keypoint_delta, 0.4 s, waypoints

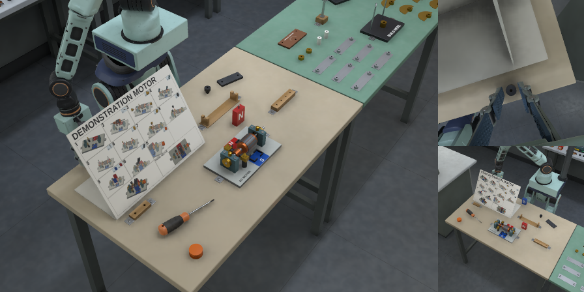R -425 1263 1218, 14 98 -11, -65 0 -76, 36. Base. Camera 1301, 0 71 71, 100 0 0

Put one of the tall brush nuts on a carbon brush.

R500500500477500473523500527 B500500500
